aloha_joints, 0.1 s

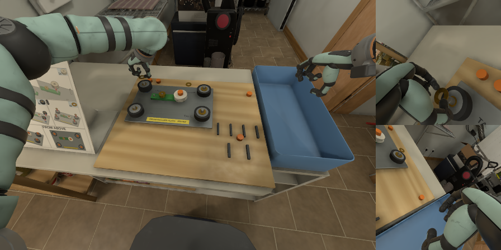R joints 90 90 -60 118 107 -74 55, 527 -253 184, 0 0 -100, 94 34 0, 22, tips 13 16 90, 14 63 91, 5 37 62. L joints 112 47 -103 69 119 -114 160, 650 263 91, 0 0 -100, -18 -98 0, 11, tips 15 -22 91, 15 -55 92, 5 -37 55. Torso joints 164. Base. Head 7 42. Camera 195 10 446, 56 10 -82, 12 -99 -3
[1.948, 0.822, -1.795, 1.197, 2.080, -1.998, 2.796, 0.14, 0.015, -0.022, 0.091, 0.015, -0.055, 0.092, 0.005, -0.037, 0.055, 1.569, 1.577, -1.048, 2.053, 1.862, -1.294, 0.966, 0.27, 0.013, 0.016, 0.090, 0.014, 0.063, 0.091, 0.005, 0.037, 0.062, 0.164, 0.000, 0.000, 0.000, 0.127, 0.730]

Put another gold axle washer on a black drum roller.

[1.934, 0.820, -1.796, 1.204, 2.063, -1.983, 2.801, 0.00, 0.015, -0.026, 0.090, 0.015, -0.052, 0.090, 0.005, -0.037, 0.054, 1.568, 1.576, -1.048, 2.052, 1.862, -1.294, 0.966, 0.27, 0.013, 0.016, 0.091, 0.014, 0.063, 0.091, 0.005, 0.037, 0.062, 0.164, 0.000, 0.000, 0.000, 0.127, 0.730]
